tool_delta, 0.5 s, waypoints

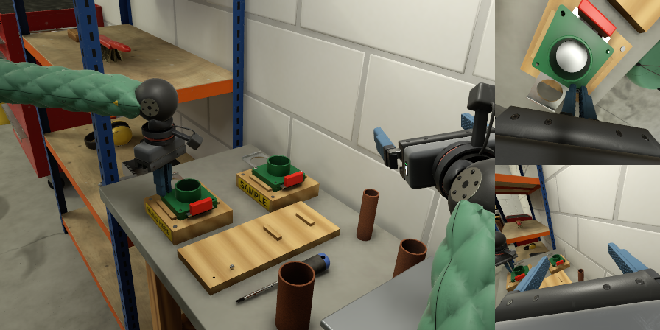R 248 252 572, 1 7 100, 98 -20 0, 110. L -178 530 859, 0 100 0, -55 0 -83, 8. Base. Camera 599, 1 48 88, 100 -2 0

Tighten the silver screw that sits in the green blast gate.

R500500499 L500500500500500630498 B500500500
